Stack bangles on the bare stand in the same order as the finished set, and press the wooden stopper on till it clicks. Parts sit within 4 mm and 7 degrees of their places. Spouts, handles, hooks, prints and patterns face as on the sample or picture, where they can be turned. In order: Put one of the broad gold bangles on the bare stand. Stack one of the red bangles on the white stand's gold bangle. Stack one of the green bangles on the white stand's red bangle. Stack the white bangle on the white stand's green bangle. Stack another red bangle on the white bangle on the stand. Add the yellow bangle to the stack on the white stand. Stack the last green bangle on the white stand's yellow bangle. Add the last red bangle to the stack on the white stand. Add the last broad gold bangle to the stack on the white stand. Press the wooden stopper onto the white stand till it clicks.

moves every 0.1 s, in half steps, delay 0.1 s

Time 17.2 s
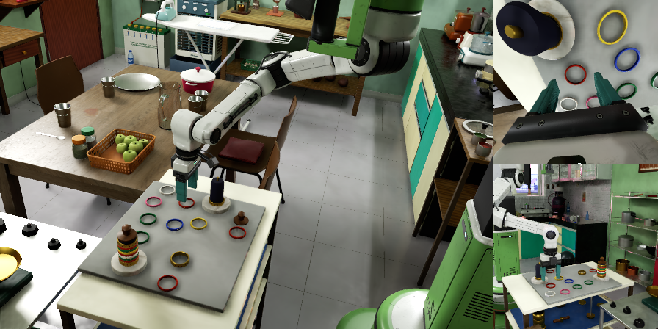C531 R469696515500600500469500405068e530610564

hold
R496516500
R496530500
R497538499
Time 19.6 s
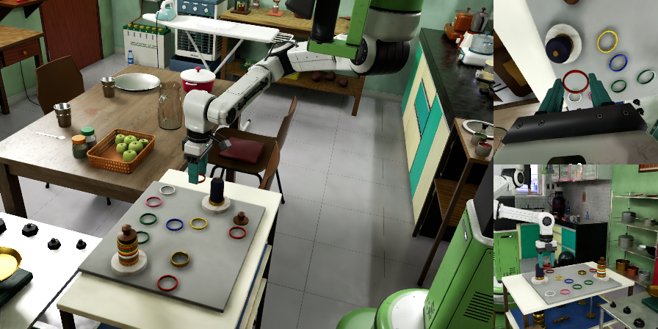C531 R480678516499600500469500405048e538601573

R566474500e564480538
R547496500
R524512500
R506518499
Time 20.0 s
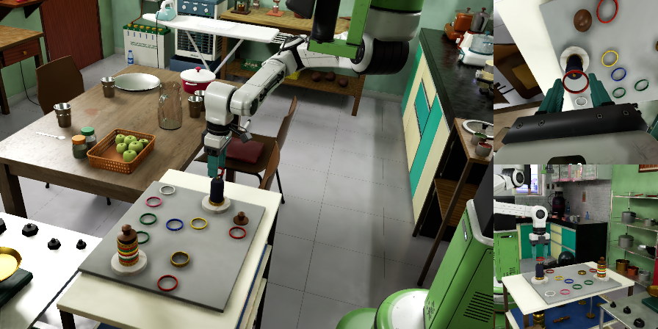C531 R491675516500600500469500405048e545600576

R499514498
R497508499
hold
hold
hold
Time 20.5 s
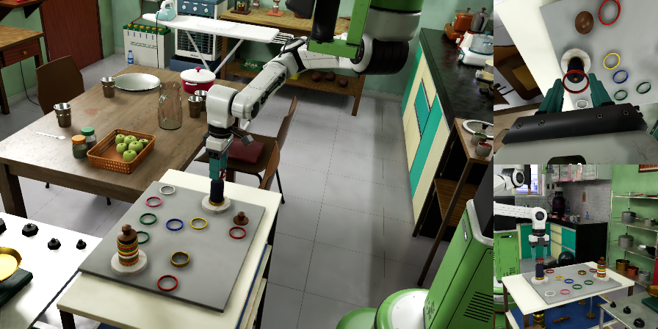C531 R491676516500600500469500405048e545601576

R497514499
R497526499
R497536499
R497542499
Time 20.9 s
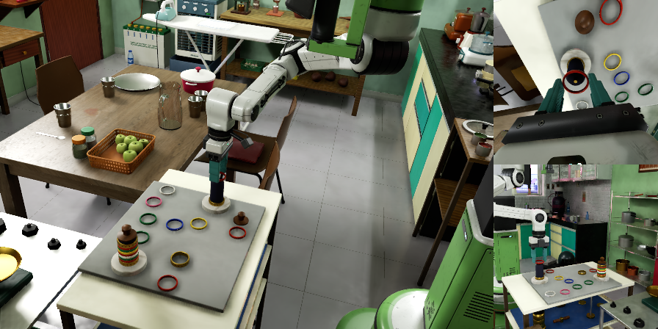C531 R491680516500600500469500405048e545603575

R496548497
R497556499
R496560500e520520500
R497562499e521518501
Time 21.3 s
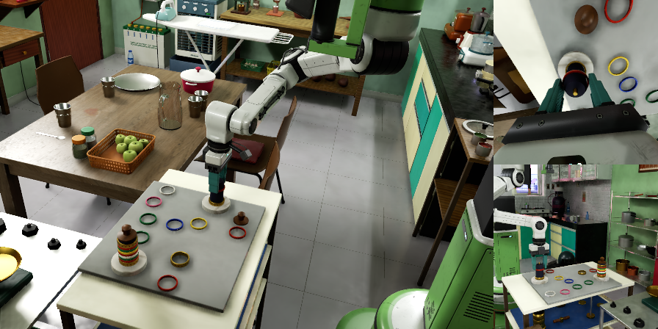C531 R491691516500600500469500405048e546609573

R497548499
R497530499500500500520
R497516499
R497510499
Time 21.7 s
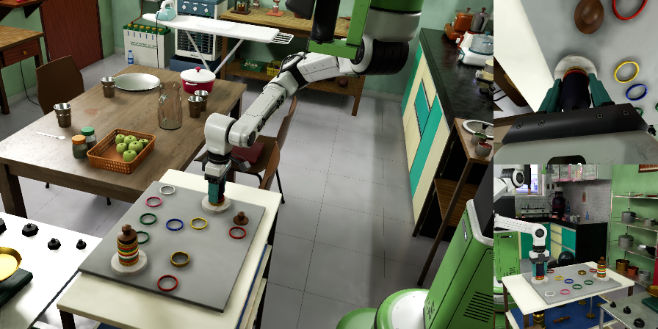C531 R491698516500600500469500405048e546612571

hold
hold
hold
hold
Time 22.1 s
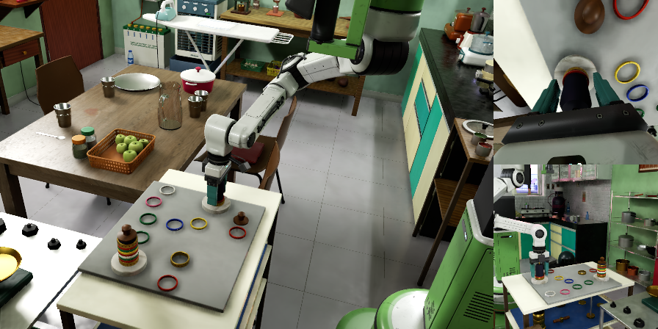C531 R491698516500600500469500405068e546613571

hold
hold
R497490499
R497472499
R497442499
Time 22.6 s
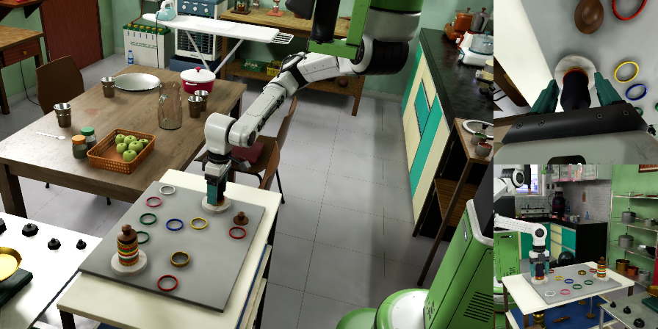C531 R491695516500600500469500405068e546611572

R492422497e509448529
R472422487e486448518
R448438474
R424474461
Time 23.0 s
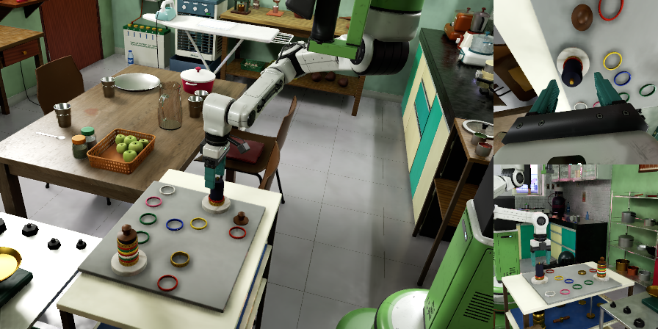C531 R486679513500600500469500405068e540603573

R407508453
R402532451
R404542450e440514449
R404548452e443512445
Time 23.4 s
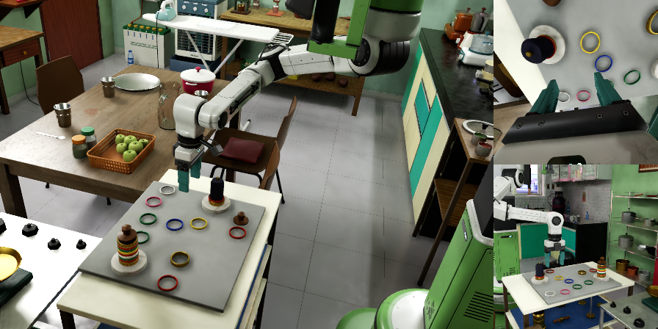C531 R467683504500600500469500405068e523606561

R405550454e448514441
R411548458e457516441
R420548462e462514443
R441542473
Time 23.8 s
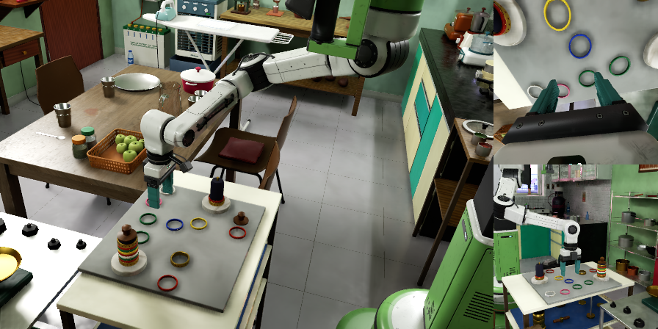C531 R449692495501600500469501405068e510609545

R461530483
R481522492
R488516494
hold
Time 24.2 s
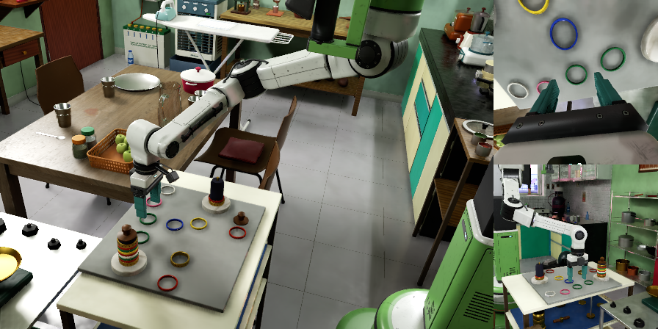C531 R444696493500600500469500405068e507611539

hold
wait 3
R496506502
hold
hold
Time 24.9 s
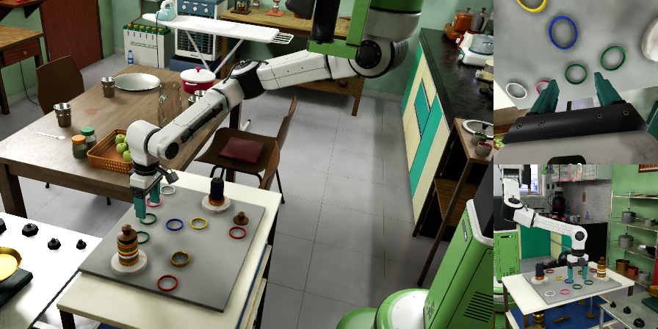C531 R443696493500600500469500405068e507611539

hold
R497518499
R497530499
R497538499
R496538500500500500477
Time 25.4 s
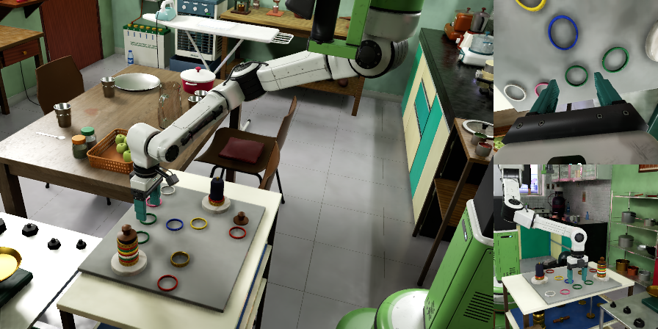C531 R443700493500600500469500405068e508614537

R495532498
R495522498
R497512499
hold
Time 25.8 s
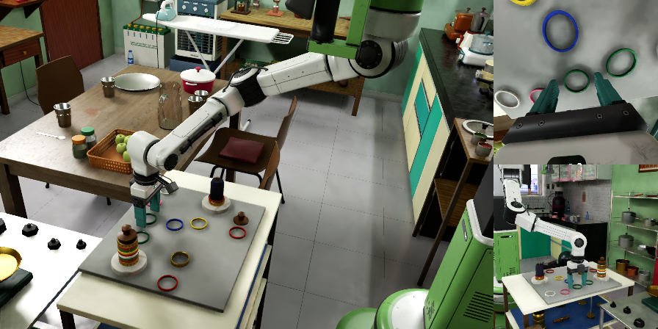C531 R443705493500600500469500405066e508616535

hold
hold
hold
hold
R497492499500500500496e507486528
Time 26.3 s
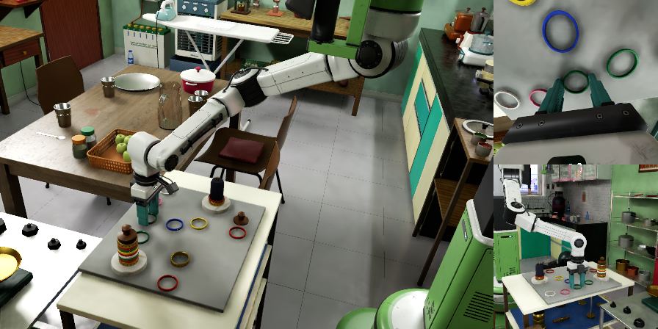C531 R443705493500600500469500405048e508616536

R501476502e509478538
R523456511e525474563
R547446524e544474588
R568444536e558474599
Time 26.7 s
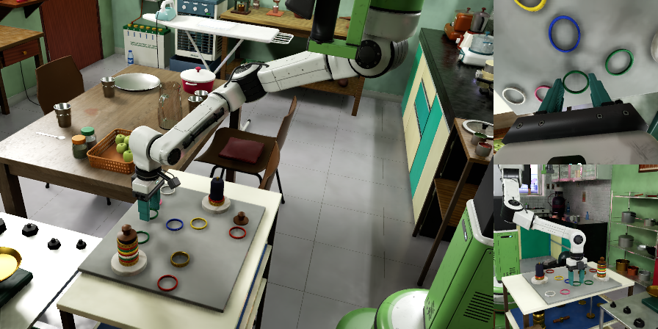C531 R447697495499600500469500405048e511611545

R579446540e569472600
R586448541e576472595
R589452542e583472591
R589454542e586472583
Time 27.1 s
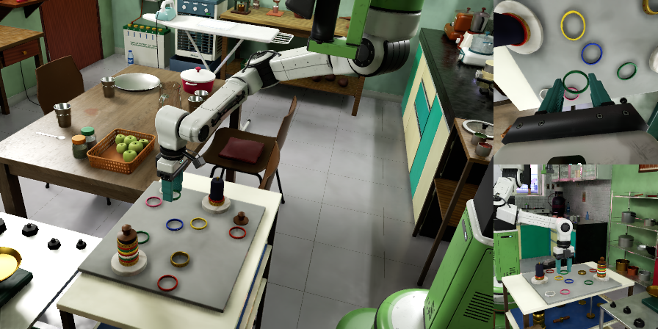C531 R465685503499600500469500405048e524606562

R589458544e590470577
R586466541e593470571
R578474538e591472561
R558490528
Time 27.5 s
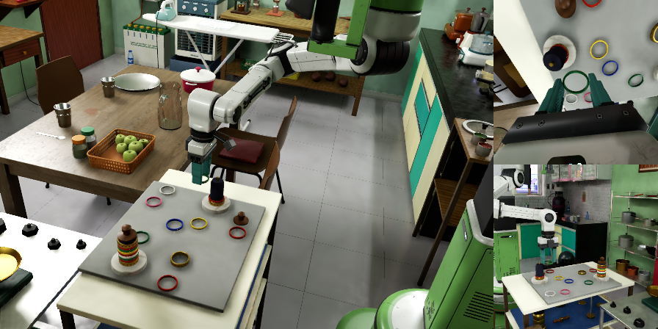C531 R484676512499600500469500405048e540601574

R537506518
R517512508
R505512502
hold
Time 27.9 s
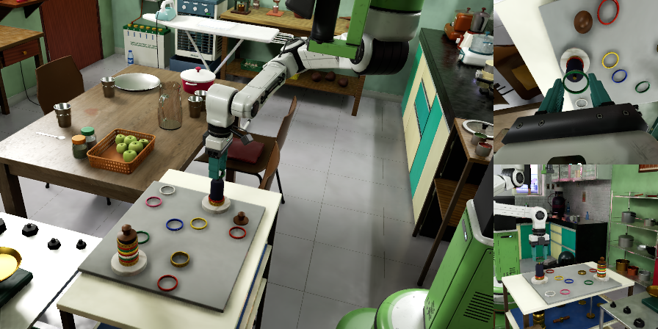C531 R491676516500600500469500405048e545601576

R496506500
hold
hold
R497512499
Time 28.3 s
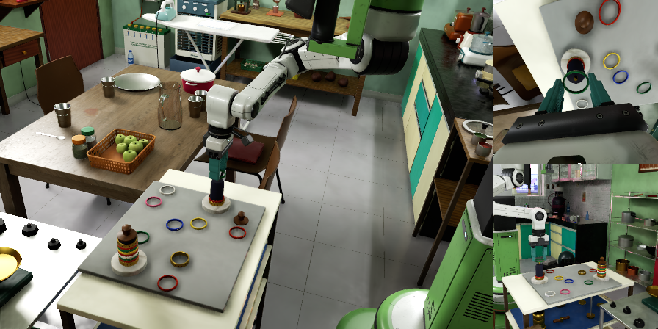C531 R491676516500600500469500405048e545602576

R497522499
R497532499
R499540498
R498546496
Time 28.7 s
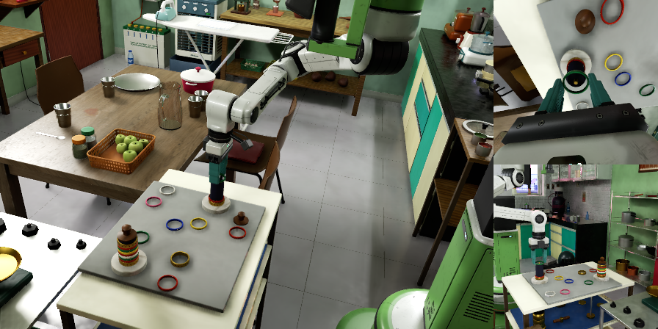C531 R492682516500600500469500405048e546605575

R497552499
R497556499e520518500
R497556499e518516500
R497544499
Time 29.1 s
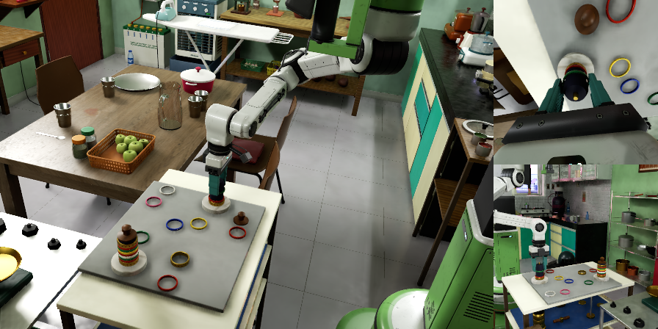C531 R491693516500600500469500405048e546610573

R497528499500500500520
R496514500
R497508499
hold
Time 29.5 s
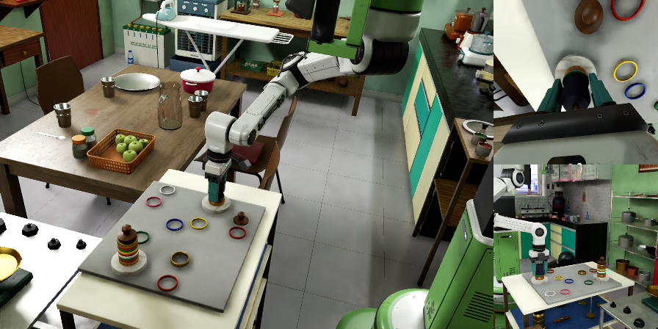C531 R491696516500600500469500405059e547612572

hold
hold
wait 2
R497492499
R497474499
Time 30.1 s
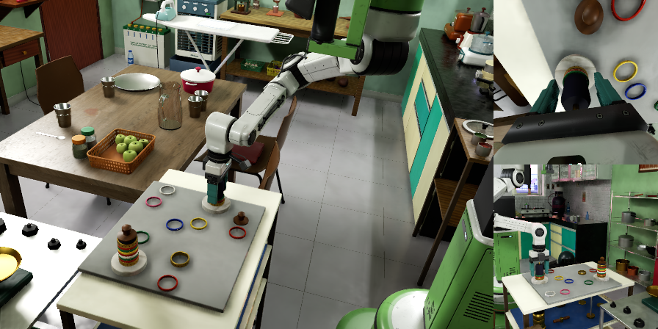C531 R492696516500600500469500405068e547612572

R497448499
R489432501500500500492
R462448509e495456518
R432478521499500498500e478464506
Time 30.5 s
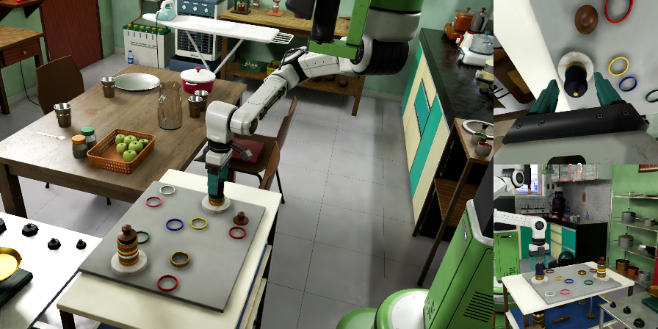C531 R490684516499600500469500405068e545605574

R412512529e471482494
R405532529e468498484
R404544530e467508478
R405546529e466510474
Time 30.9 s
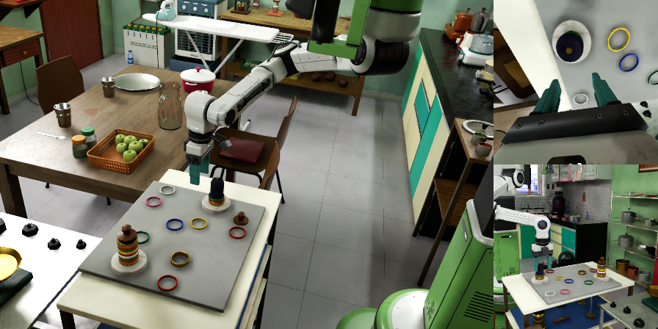C531 R472686523501600500469500405060e534604569

R412544529e467510473
R422540526e471508476
R441532519e481506483
R460522510e492502493
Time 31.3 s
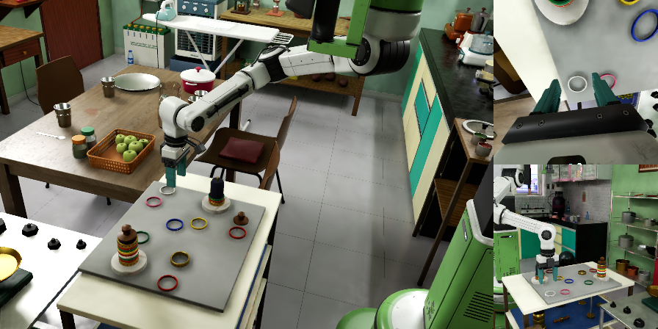C531 R455694529501600499469500405060e525607561

R478512506
R488508503
R492506502
R495506498
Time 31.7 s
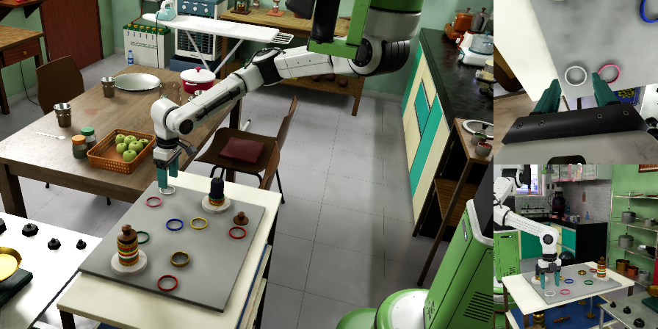C531 R452696530500600500469500405060e523607560

hold
hold
R497516499
R497530499
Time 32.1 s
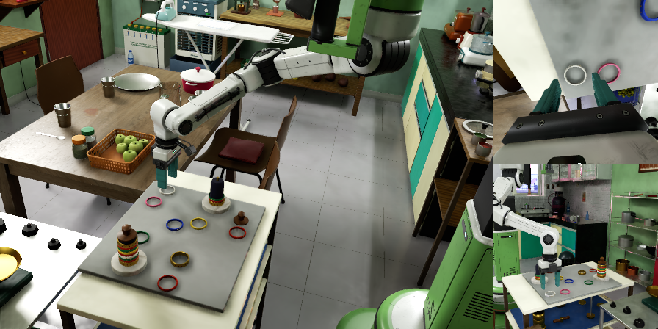C531 R451696530500600500469500405060e523608559

R497538499
R496538500502500499485
R496530500
R497522499500500500500
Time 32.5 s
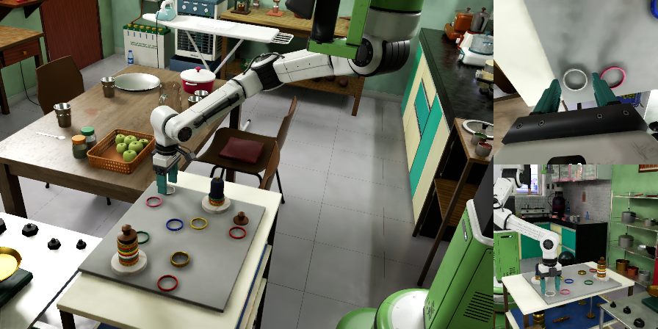C531 R451703530500600500469500405060e522611557

hold
hold
R497504499
hold
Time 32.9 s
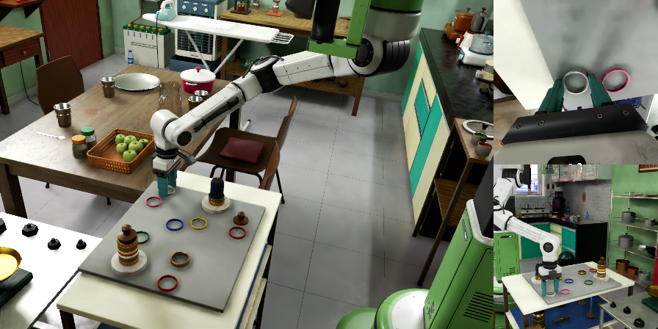C531 R451705530500600500469500405048e522612556

R497504499500500500496
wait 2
R497492499
R499478498
R509454496e521466541
R524436489e531458552
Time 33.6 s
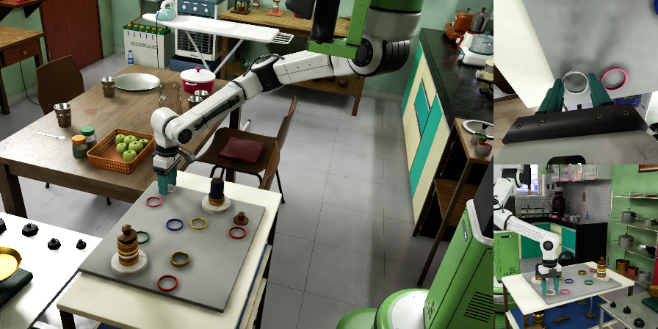C531 R452701530500600500469500405048e523609559

R545430483e547462557
R562436477e556466558
R576444473e561470555
R581450470e563476550
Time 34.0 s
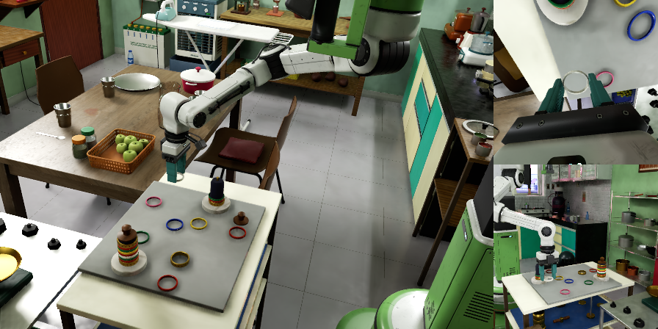C531 R463686526499600500469500405048e532602569

R584456467e563480545
R585462469e564482541
R581472470e560488534
R573484472e555494527
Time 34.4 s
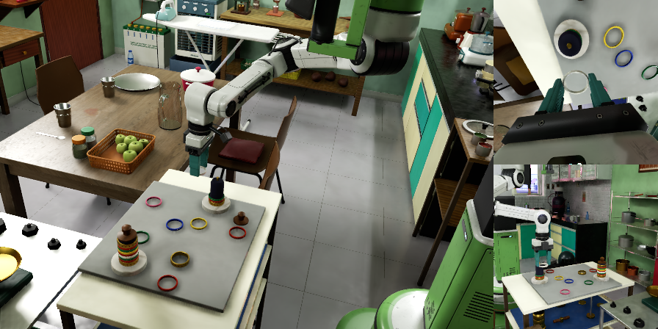C531 R481676520499600500469500405048e542600575

R550500479e543498520
R529512486
R510514493
R503512496
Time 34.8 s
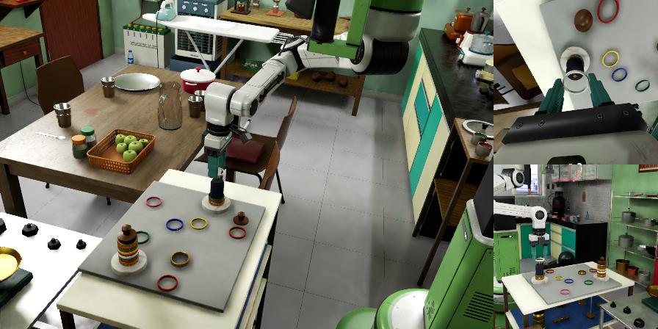C531 R491675516500600500469500405048e545601576

hold
R497506499
hold
hold
R497516499
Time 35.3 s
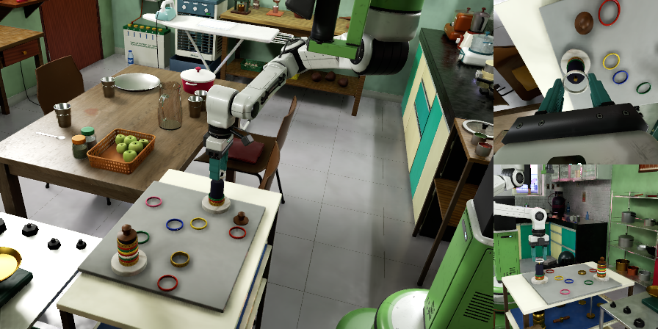C531 R492676516500600500469500405048e545601576

R497528499
R497540499
R497548499
R496558497
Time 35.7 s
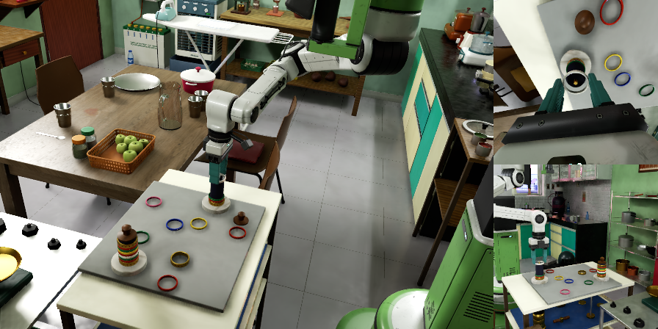C531 R492682516500600500469500405048e546606575

R497564499
R497554499e521516501
R496536500501500502520
R497520499
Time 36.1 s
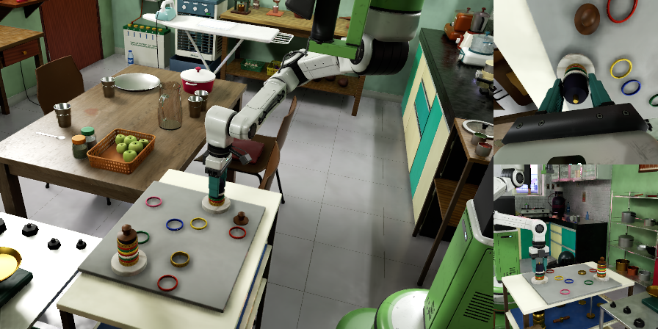C531 R491693516500600500469500405048e546611572

R497510499
hold
hold
hold
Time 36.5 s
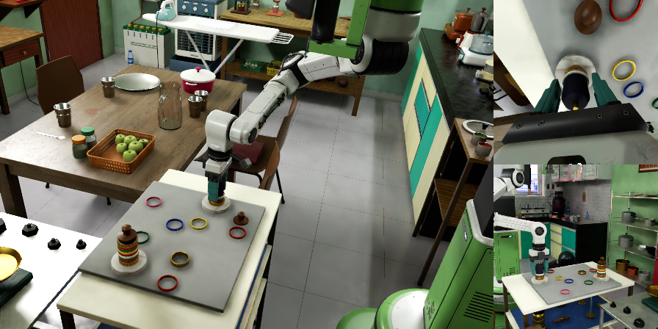C531 R491695516500600500469500405068e547611572

R497504499
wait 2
R497490499
R497474499
R496448500
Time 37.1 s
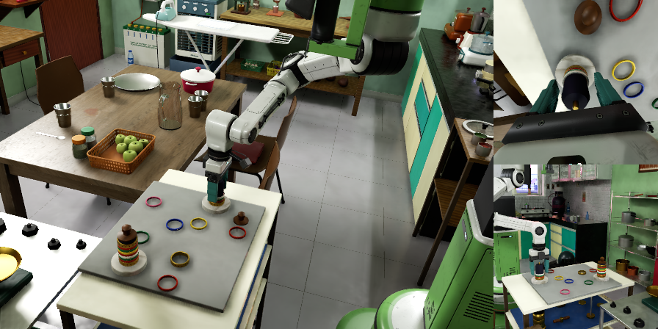C531 R492693516499600500469500405068e547610573

R495428494
R489426468e486458513
R482442438e462474494
R473470415e445496473
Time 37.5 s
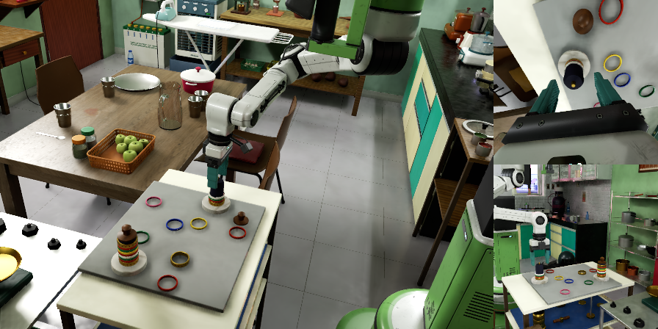C531 R490678511499600500469500405068e540604573

R469494402
R468512396
R469522397
R468526400e447526439
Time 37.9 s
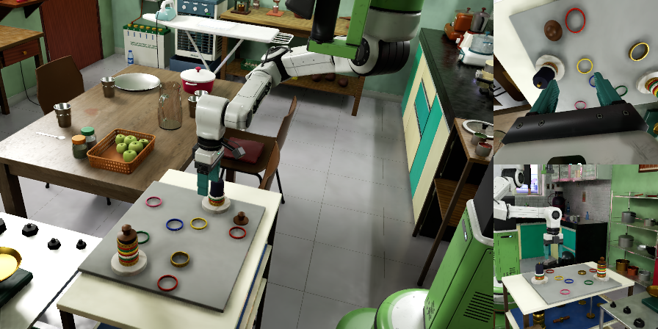C531 R484677491500600500469500405068e524610560

R468530400e450522437
R470532399e455522433
R470534399e460522430
R468534400e464520429
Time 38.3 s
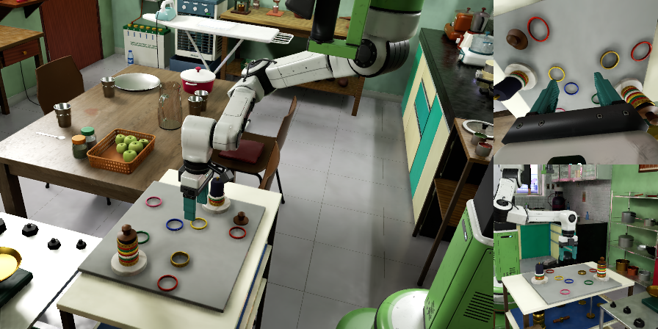C531 R478682470500600500469500405068e511615542

R469536402e468518427
R471536401e471516425
R472536403e477514424
R472536409e482512429
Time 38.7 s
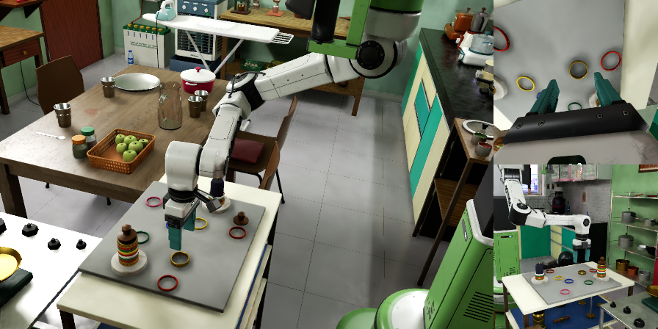C531 R472689449500600500469500405068e503618522

R474536422e488510437
R480530443e495506461
R486522465
R491516482
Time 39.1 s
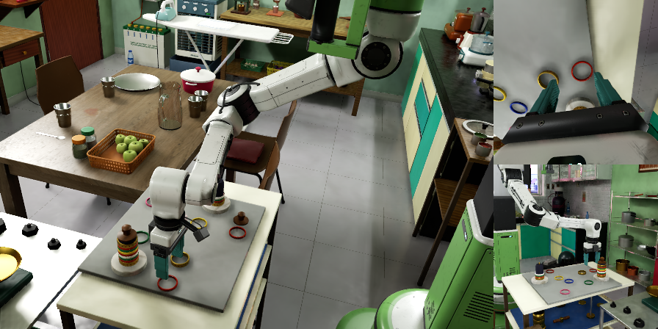C531 R467695435500600500469500405068e500620508

R493512490
R496508495
hold
hold
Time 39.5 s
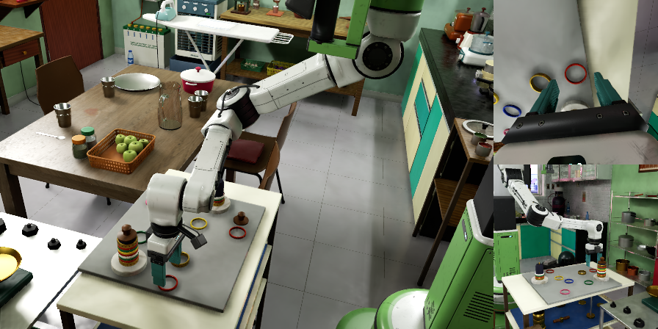C531 R467696433500600500469500405068e501620507

R496518497
R496532497
R498540496
R498538496499500498477
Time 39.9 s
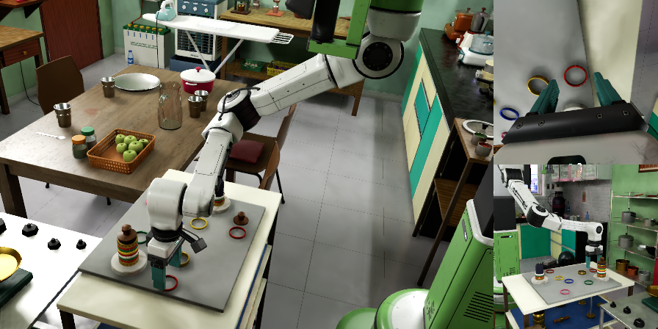C531 R467701433500600500469500405068e502622506

R498532496
R495522498
hold
R497508499
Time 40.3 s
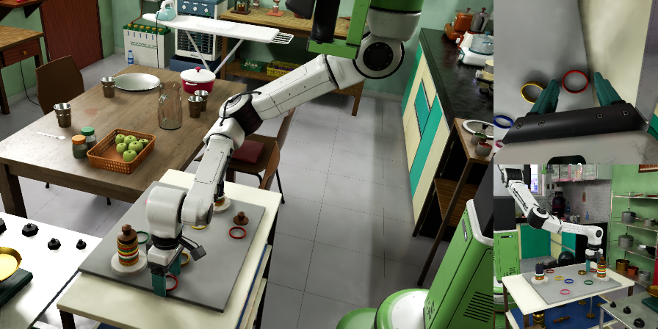C531 R467705433500600500469500405058e503624504

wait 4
R496506497500500500496
R496504497
R497492499e496490524
R497478504
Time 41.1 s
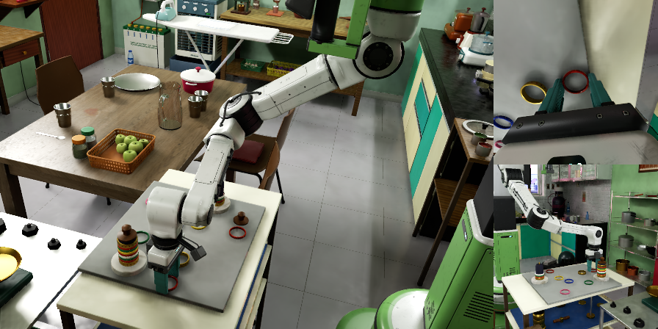C531 R467705433500600500469500405048e502624505

R503466530
R511460557
R520458579e516484610
R522462589e523480615
